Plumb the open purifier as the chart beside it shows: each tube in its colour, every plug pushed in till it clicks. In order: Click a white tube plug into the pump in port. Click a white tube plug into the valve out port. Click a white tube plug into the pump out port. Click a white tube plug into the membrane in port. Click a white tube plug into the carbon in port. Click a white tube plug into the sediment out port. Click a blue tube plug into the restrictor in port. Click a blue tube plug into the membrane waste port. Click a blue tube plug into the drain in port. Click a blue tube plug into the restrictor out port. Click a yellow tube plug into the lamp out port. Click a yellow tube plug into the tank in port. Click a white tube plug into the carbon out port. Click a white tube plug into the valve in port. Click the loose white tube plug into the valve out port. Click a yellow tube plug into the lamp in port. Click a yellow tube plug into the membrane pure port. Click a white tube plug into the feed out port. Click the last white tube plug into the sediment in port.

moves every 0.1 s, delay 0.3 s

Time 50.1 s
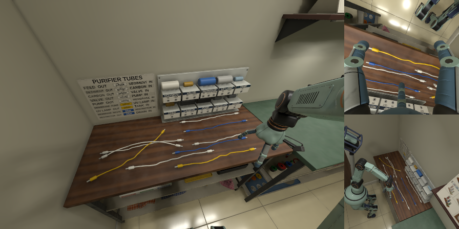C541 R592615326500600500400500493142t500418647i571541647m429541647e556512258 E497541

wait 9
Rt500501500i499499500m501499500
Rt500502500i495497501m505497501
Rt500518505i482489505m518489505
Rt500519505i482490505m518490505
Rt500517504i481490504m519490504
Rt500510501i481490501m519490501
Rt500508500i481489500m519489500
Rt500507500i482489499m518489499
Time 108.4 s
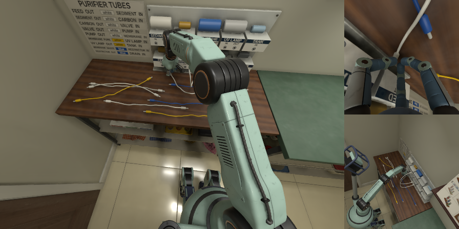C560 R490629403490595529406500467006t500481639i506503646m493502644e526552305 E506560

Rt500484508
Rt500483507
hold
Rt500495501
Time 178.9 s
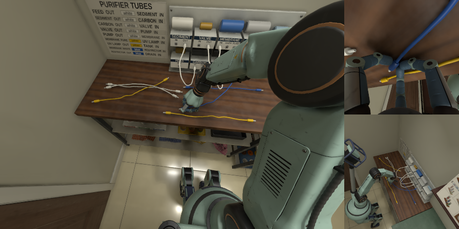C560 R515639336471595492527500404011t500471632i504502633m493500632e545519280 E506560

Rt500516491i480488477m523490478
R498506500t500513493i479489479
Rm523492480
R498503501i480490479
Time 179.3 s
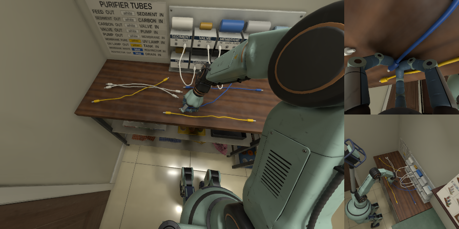C560 R515639336471595492527500404008t500474632i503501631m493499631e545519280 E506560

R500491501502503503500
R503476502506507505500
R510465504512513508500t500510495i481491481m521492481
R515463506516519510500t500506497i484493486m517494486
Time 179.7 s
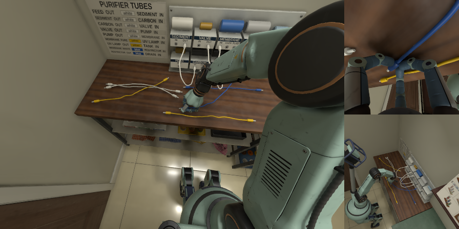C560 R515639336470595492527500404008t500475631i503500632m493499631e545519280 E506560

R518465508518523510500
R519466510519525508500
R521465511519526505500
R522466512518526502500t500508496i483492483m519493484
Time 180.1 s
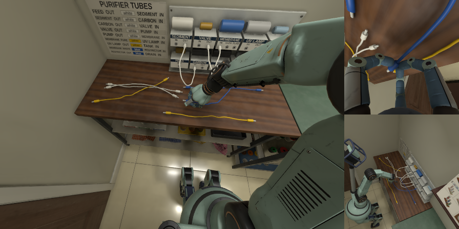C560 R519624339460590517503520402008t500475631i504500632m494499632e549511267 E506560

R520472511515525500500t500510495i481491480m521492481
R518479510511523500500t500512494i479490478m523492479
R517483511508522499500
R519484511504525498500t500509496i482491482m520493483
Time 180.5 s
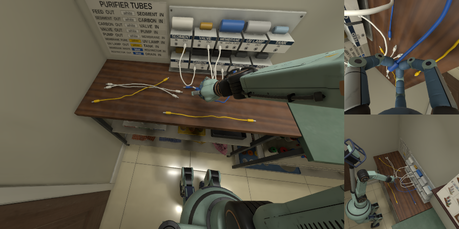C560 R529610345468577555466545417008t500475631i504500632m494499632e551504248 E506560

R520484511502526499500t500508496i482492483m519493484
R518486510499522500500t500510495i481491480m521492481
R515490509496519500500t500512494i479490478m522491479
R514491508493519502500
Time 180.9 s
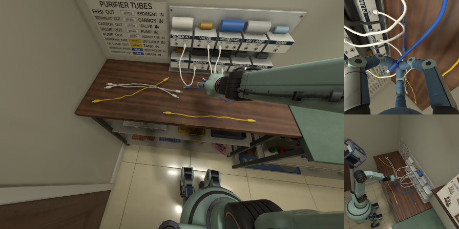C560 R537602350492572569441553438008t500475631i504500632m494499632e551502241 E506560

R517490509490522505500t500511494i480490479m522492480
R519489510487524508500t500507497i484493485m518494486
R520488511486524512500t500508496i482492483m519493484
R519488512486522516500t500510495i480491480m521492481
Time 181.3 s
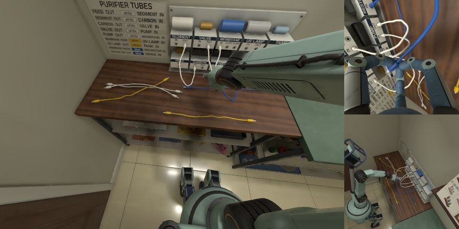C560 R545598354510577563424548455007t500475631i504500632m494499632e551502242 E506560

R519488514486519519500t500507497i483492484m518494485
R520489519487517522500t500506497i484493485m517494486
R520491526490513524500
R519495534493510523500t500508496i482492483m519493484
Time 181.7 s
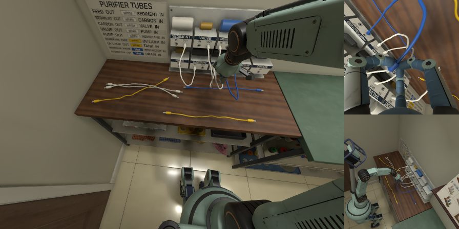C560 R554593358512590541406523477007t500475631i504500632m494499632e551504250 E506560

R515501542498505517500t500510495i480491480m521492481
R511506544501502511500t500512494i479490478m523491479
R508507543503501507500
R506506540504500504500
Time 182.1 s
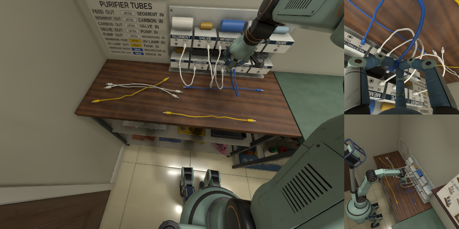C560 R561590371487595527401489493008t500475631i504500632m494499632e555511267 E506560

R504505534504500502500m522491478
R503504525503500501500i478490477
R501502513
Rt500509495i481491481m520493482
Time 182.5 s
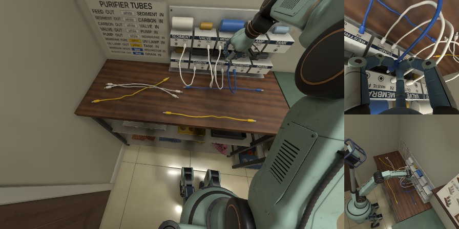C560 R564592389478593530402479493008t500475631i504500632m494499632e560522284 E506560

Rt500506497i484493485m517494486
R500500499501500500500
hold
hold
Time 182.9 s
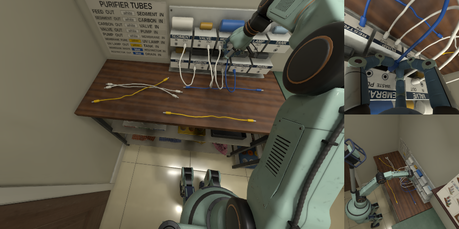C560 R564593394478592532403479493008t500475631i504500632m494499632e561527289 E506560

hold
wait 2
R500499501
R500497503500500499500
R501496504
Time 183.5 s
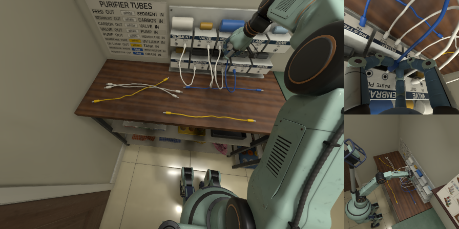C560 R564593394477592533403479492008t500474631i504500632m494499632e561527288 E506560

R501496504500500499500
R501497504
R499499504500499499500
R499500505
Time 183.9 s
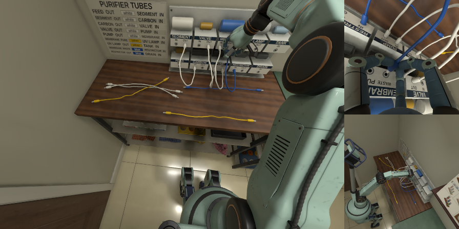C560 R564592395478592533402480492008t500474631i504500632m494499632e561528289 E506560

R499501506
R498502506
R499501505
R500500505
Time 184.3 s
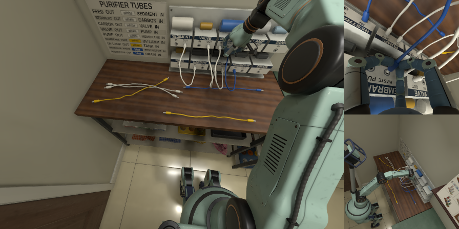C560 R564591397479592533402481492008t500474631i504500632m494499632e561529291 E506560

R501499505
Rt500509495i482492482m519494483
Rt500510495i480491480m520493481
R500500503t500512493i478490477m522492478
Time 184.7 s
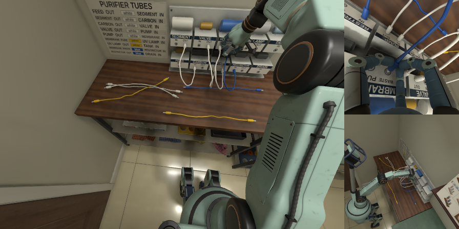C560 R564592399479592532402481492008t500474631i504500632m494499632e561531293 E506560

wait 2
R500499503501499500500m522491478
R499497503503498500500
R499496503504498500500
R498495503504497500500
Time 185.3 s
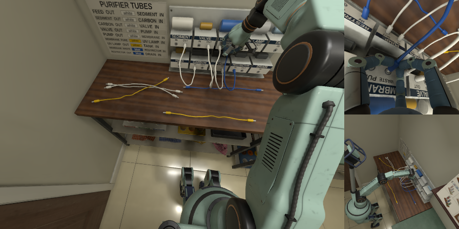C560 R564592399479592533402481492008t500475631i504500632m494499632e561532294 E506560

R498496504505496499500
R499498505506496499500
R499498505507495499500
R499498506508495498500
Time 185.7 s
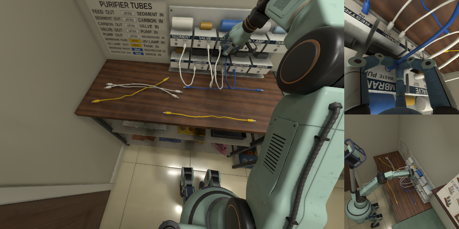C560 R563591400478590537403481487008t500474631i504499632m494499632e561530292 E506560

R499498507506496498500
R499498509
R499498511i478491478
R499499511
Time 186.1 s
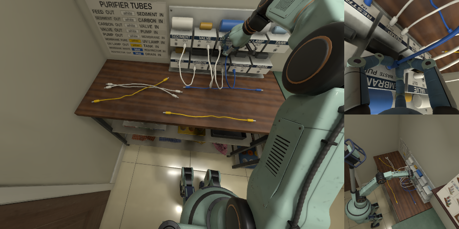C560 R563590401477587544403484480009t500473632i504499632m494498632e561528290 E506560

hold
R498498509
R498498508
R498498505
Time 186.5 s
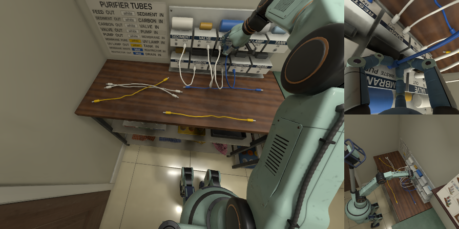C560 R564590403477586545403485479009t500473632i504499632m495498632e561528291 E506560

R498498503
hold
hold
hold
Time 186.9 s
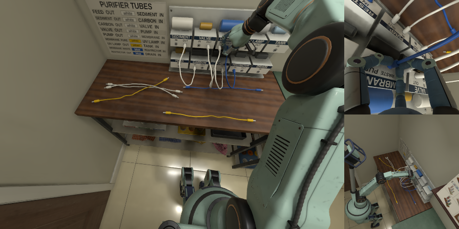C560 R564590402477586545403485479009t500473632i504499632m495498632e561528290 E506560

Rt500501507i491499500m499502505
Rt500503509m500502505
Rt500506508i492499500m501503504
Rt500507505i494499501m501504504
Rt500508499i495498501m501504504
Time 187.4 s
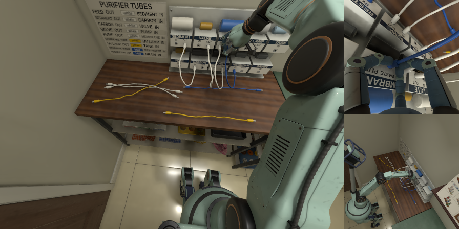C560 R564590402477586545403485479009t500473634i504499633m494498632e561528289 E506560

Rt500507496i496498502m500503504
Rt500507495i498499502m498502503
Ri499499502m497500501
Rm496498498
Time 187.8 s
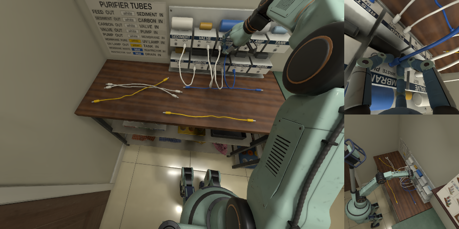C560 R564589402478586545403486479010t500473643i505503640m493502640e561528290 E506560

Rm495496497
Rm493495497
Rm492494497
R496500502m491493499
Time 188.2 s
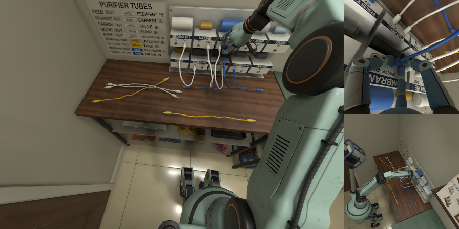C560 R564589402477586545403486479011t500475640i506503644m493503641e561528290 E506560

R497492495500501501500m490493503
R498483487499502501500i498499500m492494504
R499479478499504500500m497497504
R499481472499506500500m503504503
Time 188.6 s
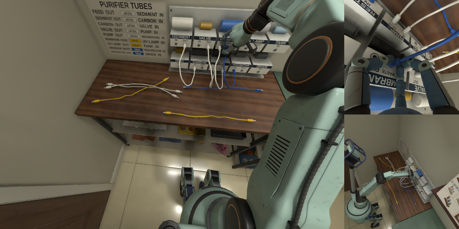C560 R564589402477586545403486479011t500474640i505503644m492500635e561527289 E506560

R500484469498507500500m508506503
R500485468498508500500m509506502
R499485467498509500500m507504502
R499484465498509500500
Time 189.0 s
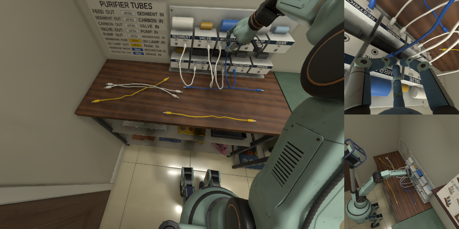C560 R564582393480587546402485485010t500480638i504502644m486495640e560519280 E506560

R499483464498509500500m504501501
R500482463497510500500
R499481460497510500500m503501500
R499480459498511500500
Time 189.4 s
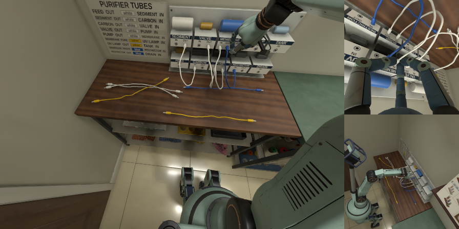C560 R564575379485587546401485498006t500480638i505503646m493501644e556510265 E506560

R500479457498511500500
R501480456497512500500
R509481456496517500500
R521483459495521500500
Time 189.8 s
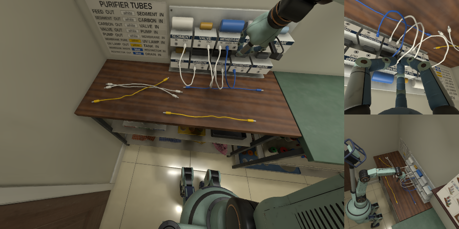C560 R564567362493588546402485514006t500480638i506503646m493501645e552504248 E506560

R537489470494526500500
R550497482494530500500
R556507495494532500500
R555515506494531500500
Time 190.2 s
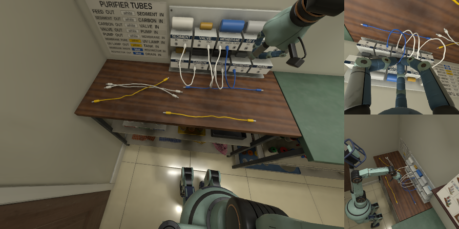C560 R569559343503590543408485537006t500480638i506503646m493501645e549501232 E506560

R546526522495526499500
R539536536496522499500
R532541542497518499500
R531543544498517499500
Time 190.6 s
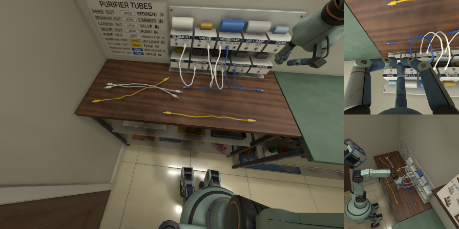C560 R591561339519593531434489574006t500480638i506503646m493501645e550502239 E506560

R530543544498517499500
R531543544498517500500
R531544544498517500500
R529544541498517499500
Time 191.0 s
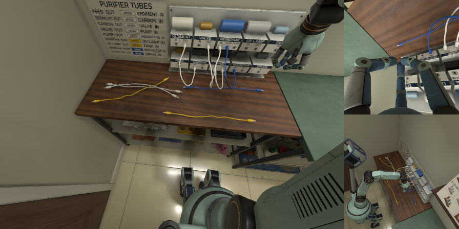C560 R606577355526595519458494591006t500480638i506503646m493501645e559509263 E506560

R525548533498515499500
R520554524499512499500
R513554512500508499500
R507551504500505499500
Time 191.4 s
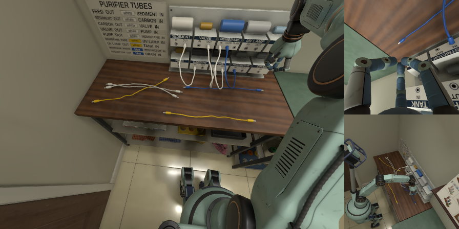C560 R619595373530595507482498598006t500480638i506503646m493501645e570528287 E506560

R504547501500504500500
R504542501500503500500
R503525500500502500500
hold
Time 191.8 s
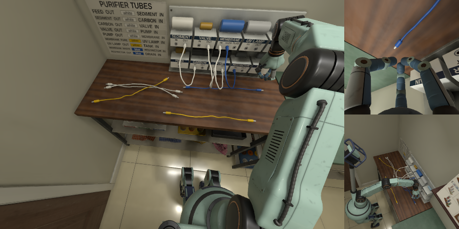C560 R625617379531595501496500600006t500480638i506503646m493501645e575543299 E506560

hold
hold
hold
hold
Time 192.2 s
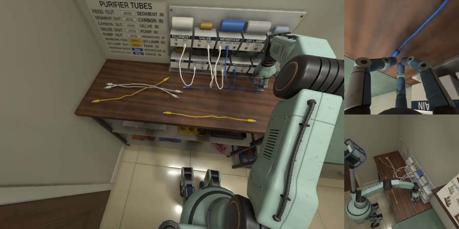C560 R626629379531595500500500600006t500480638i506503646m493501645e576547301 E506560

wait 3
Rt500487508
Rt500484508
Rt500485506
hold
Rt500497501
hold
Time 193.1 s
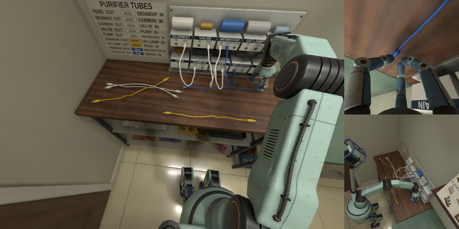C560 R626629380531595500499500600013t500470645i506503646m493501645e576547301 E506560

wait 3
R504510500500503500500t500499494i497499487m503501488
R506519499500506499500
R506521499500506499500t500499495
R503516499500504500500t500503494
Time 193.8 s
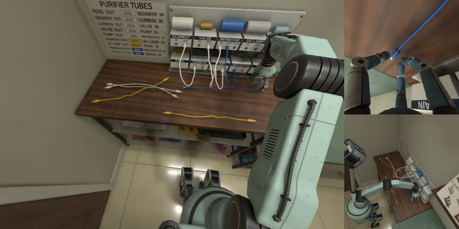C560 R626629380531595500499500600018t500463647i506503646m493501645e576547301 E506560

R501513499
R500511500t500503496
R500509500t500502497
R499508500t500503497i498499498
